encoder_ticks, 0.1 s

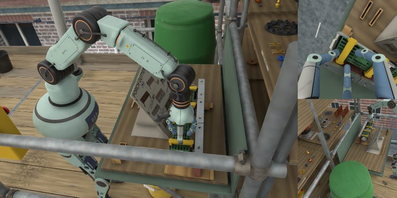R joints 18 41 74 -3 59 -106, 569 -210 203, -1 -8 -100, 1 100 -8, 46, tips 0 -32 147, 27 15 147, -27 15 147. Torso joints 310. Base. Camera 620 -771 879, -21 73 -65, 98 18 -11
2257,2513,2892,2009,2719,844,46,0,-32,147,27,15,147,-27,15,147,310,0,0,2048

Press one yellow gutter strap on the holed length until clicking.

2264,2524,2899,2027,2699,823,46,0,-31,147,27,15,147,-27,16,147,310,0,0,2048
